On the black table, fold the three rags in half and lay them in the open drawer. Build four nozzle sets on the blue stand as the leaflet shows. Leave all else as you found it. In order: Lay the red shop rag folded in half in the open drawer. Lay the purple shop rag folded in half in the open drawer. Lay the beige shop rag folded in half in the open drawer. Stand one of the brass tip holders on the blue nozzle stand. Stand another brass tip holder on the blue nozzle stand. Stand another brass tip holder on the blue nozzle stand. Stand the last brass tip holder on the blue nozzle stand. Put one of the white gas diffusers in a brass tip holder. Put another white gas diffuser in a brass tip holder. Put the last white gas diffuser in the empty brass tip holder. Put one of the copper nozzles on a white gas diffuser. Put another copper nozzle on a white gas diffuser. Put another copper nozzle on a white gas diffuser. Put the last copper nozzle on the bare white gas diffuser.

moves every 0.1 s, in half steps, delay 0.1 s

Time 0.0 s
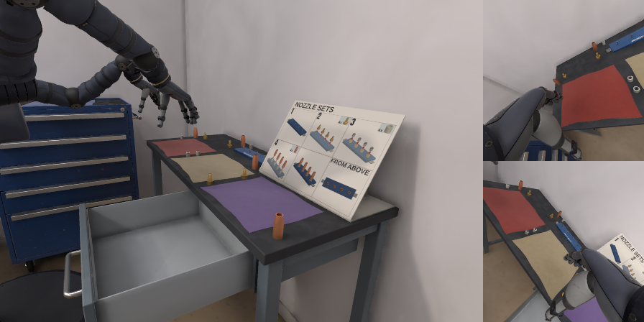C517 R446539476500600500563500578096t515488623i521606624m504606625r487607622l472604602e403463387 L399540567500600500437500422096t515512623i521394624m504394625r487393622l472396602e314530565

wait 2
Li501500500r500511501l500502501
Li502500500m501500500r500542494l502524507
Lm502500500r502564467l506554496
Li502500500r503552448l507562468
Lr502525456l504538454
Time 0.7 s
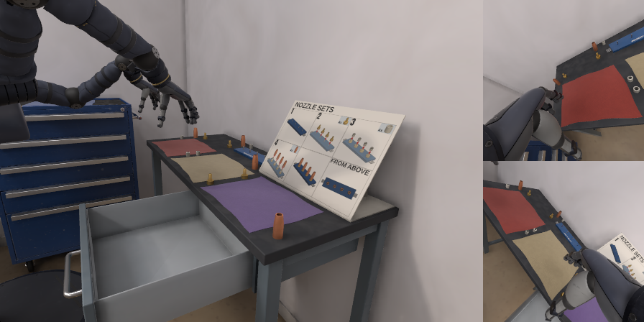C517 R446539476500600500563500578096t515488623i521606624m504606625r487607622l472604602e403463387 L399540567500600500437500422096t515512623i523395624m505394625r488449604l476436606e314530565

Ll502512462
Lr500500495l500500484
Lr500499495l501500495
hold
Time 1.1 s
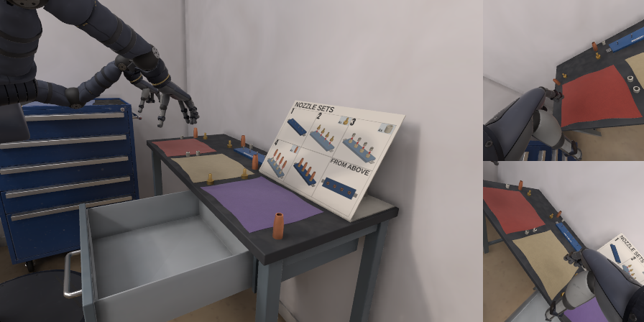C517 R446539476500600500563500578096t515488623i521606624m504606625r487607622l472604602e403463387 L399540567500600500437500422096t515512623i524395624m506394625r490460569l479461561e314530565

Ri501500500r500489501l500498501
Ri502500500m501500500r500458494l502476507 Ll500500499
Rm502500500r502436467l506446496
Rm502500500r503448447l507438468
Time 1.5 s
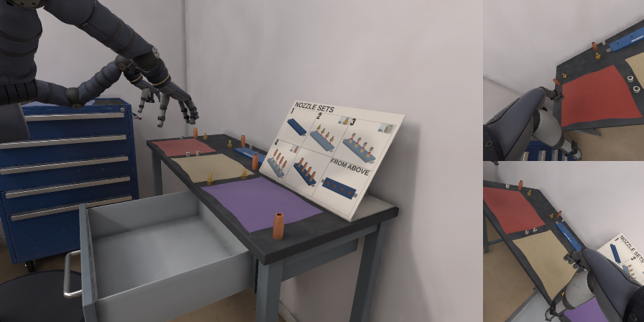C517 R446539476500600500563500577096t515488623i522605624m504606625r487578620l473590608e403463387 L399540567500600500437500422096t515512623i524395624m506394625r490460567l479461560e314530565

Ri501500500r502475456l504462454
Rl502488462
Rl500500484
Rr500501495l501500495
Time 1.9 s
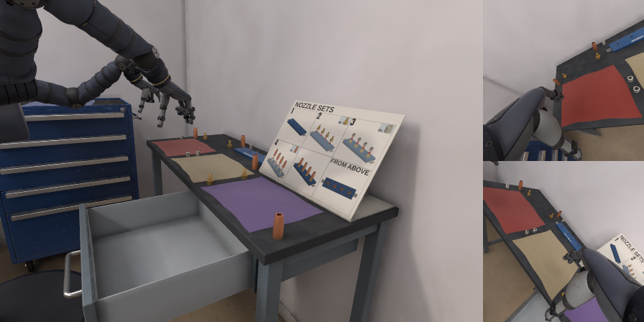C517 R446539476500600500563500577096t515488623i524605624m506606625r490539571l478539563e403463387 L399540567500600500437500422096t515512623i524395624m506394625r490460566l479461560e314530565

Re506516492
Re517542479
Rl500500499e524562471
Re524568473
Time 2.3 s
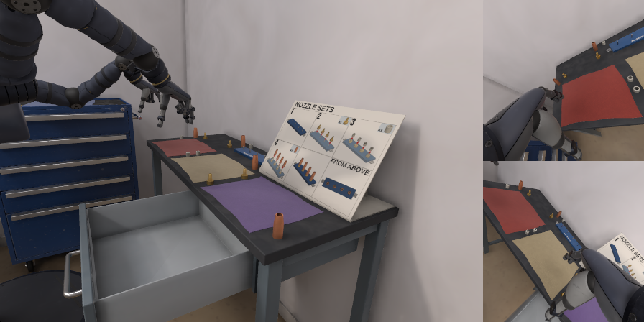C517 R446538476500600500563500577096t515488623i524605624m506606625r490540567l479539560e406470383 L399540567500600500437500422096t515512623i524395624m506394625r490460566l479461560e314530565

Re523572477
Re520570482
Re519568487
Re518566491
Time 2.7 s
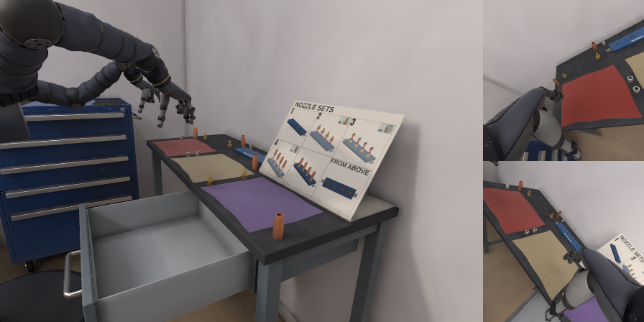C517 R446539476500600500563500577096t515488623i524605624m506606625r490540566l479539560e410485379 L399540567500600500437500422096t515512623i524395624m506394625r490460566l479461560e314530565

Re517564495
Re514556498
R497500505t500505501i500492501m500495500e516554506 L501500502t500495501i500508501m500505500
R493500522500502500500t500512501i500485501m500488500 L503500510500502500500t500488501i500515501m500512500
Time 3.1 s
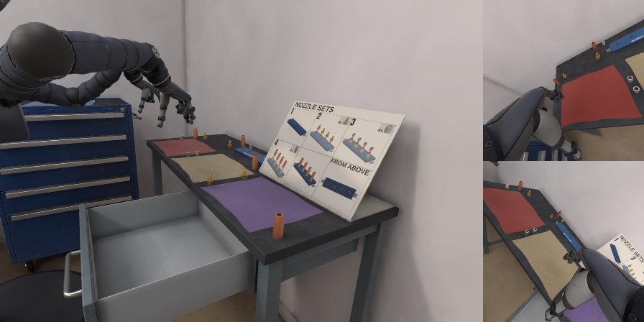C517 R447539476500600500563500577096t515488623i524605624m506606625r490540566l479539560e414498378 L399540567500600500437500422096t515512623i524395624m506394625r490460566l479461560e314530565

R493502543500506500500i500486501m500488500 L509500518500506500500i500514501m500512500e492484510
R490506567498510501500t500513500i500489500m500488500e560640596 L514502531500510500500t500487500i500511500m500512500e489476515
R488508582498512501500t500513500i500489500m500488500 L516506539500510500500t500487500i500511500m500512500e491480513
R485508593499510498500t500514500i500490500m500488500 L517510541500512500500t500486500i500510500m500512500
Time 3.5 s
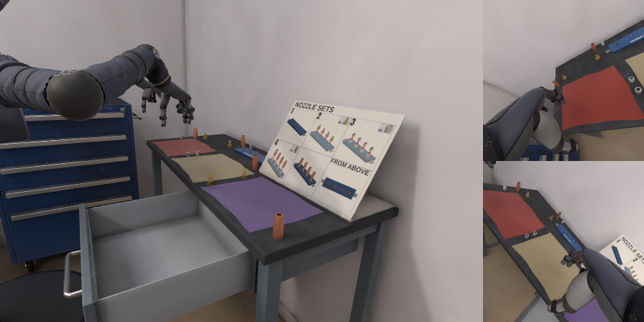C517 R445539486499600500567500574072t515503624i524588626m506592625r490540566l479539560e425522396 L401541571500600500433500426072t515497624i524412626m506409625r490460566l479461560e312527567

R485510593499512498500t500506500i500496500m500490500e529558621 L516510539500512500500t500494500i500504500m500510500
R486512588499512498500t500504500i500497500m500495500 L516512537499512498500t500496500i500503500m500505500
R487516586500512500500t500503500i500497500m500499500 L516516537499512498500t500497500i500503500m500501500
R489522584500512500500t501514499i499492499m500495499r500501498l500501498 L514520540500512500500t501486499i499508499m500505499r500500498l500499498
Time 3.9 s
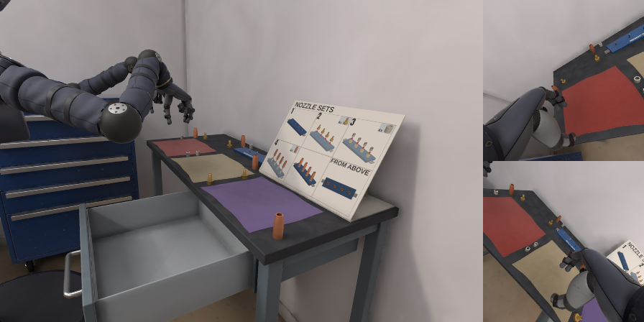C517 R443542505500600500573500568053t515512624i524580626m506580625r490540566l479539560e430532420 L405543580500600500427500432053t515488624i524420626m506420625r490460566l479461560e312526568

R491524583500512500500t500502500i500498500m500498500r500501500l501500500 L514520540502512499500t500498500i500502500m500502500r500500499l501500500
R491526579499512498500t500498500i500502500m500499500 L514522538501512498500t500502500i500498500m501500500
R493526576501512498500r500500501l500500501 L511524536499514498500r500500501l500500501
R496528573502512499500 L511526536500514500500m500499500
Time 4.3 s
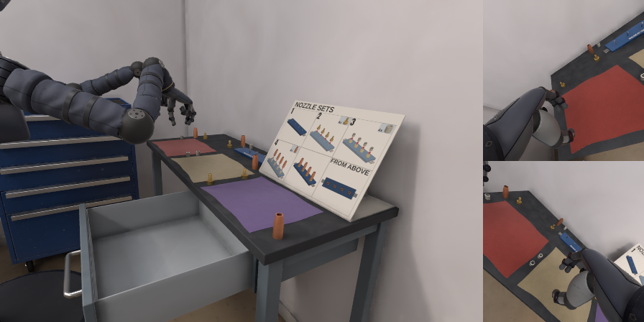C517 R441547523500600499579501561047t515516624i523578626m506578625r490541566l479539559e429536439 L408548588500600500421500439047t515484624i524422626m506421625r490460566l479461559e313526567

R498532571502512499500 L511528536502512499500
R497532569500514500500 L511530536502512499500
R499532566499512498500 L509532535500512500500
R500538564501508498500 L509534535500508500500
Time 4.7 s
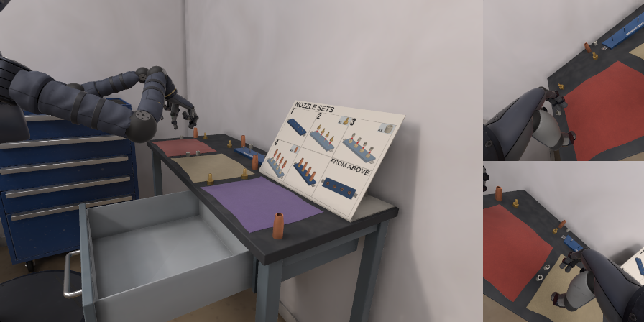C517 R441554538499600499585501553050t515514624i523579625m506579625r490541566l478539560e425539453 L411554596499600500415500447050t515486624i524421625m506421625r490460566l478461559e315526566

R502544562502506499500 L509540535499504498500
R503554559 L509552533
R504560557 L506562531
R503556545 L503556526502500499500
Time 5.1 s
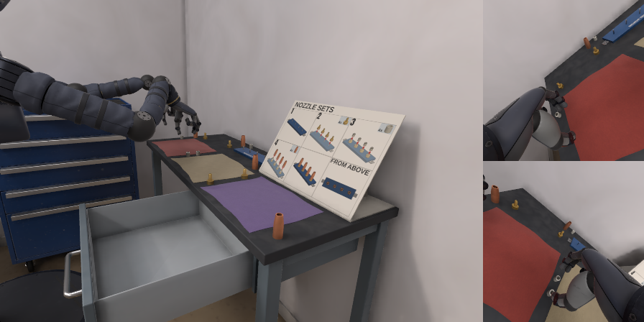C517 R442566553499600500587501550050t515514624i523579625m506579625r490541566l478539560e420542463 L413566604500600499414499450050t515486624i524421625m506421625r490460566l478461559e318526563

R502542531 L503542520
R502524514 L503522510
Le501492502
L500498500
